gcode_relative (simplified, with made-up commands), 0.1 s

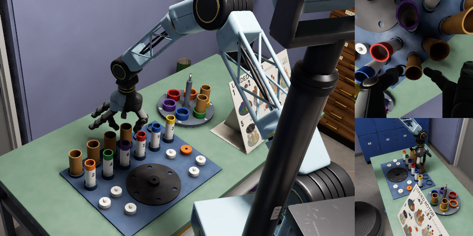R 750 299 964, 6 -3 -100, 31 95 -1, 51, tips 0 -39 176, 30 121 160, 0 35 178, -30 125 157. Camera -465 525 2007, 74 -26 -62, -25 -96 10

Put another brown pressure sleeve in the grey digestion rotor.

G91 G1 X0.0 Y0.1 Z-0.3 A0.0 B0.0 C0.0 S41.0
M100 (thumb) 0.0 1.7 0.0
M100 (middle) 0.0 -1.8 0.0
